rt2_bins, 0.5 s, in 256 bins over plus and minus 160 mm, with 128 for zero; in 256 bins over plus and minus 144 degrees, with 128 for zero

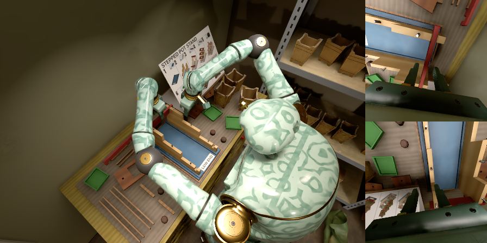R 494 -93 1004, 14 0 -99, -8 100 -1, 41. L 605 7 992, -1 -13 -99, 100 -1 -1, 36. Base. Camera 148 371 1739, 37 -44 -82, -79 -61 -3

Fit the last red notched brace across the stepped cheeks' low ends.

0 121 44 130 128 133 139 161 129 128 129 128 128 128 171 128 128 128
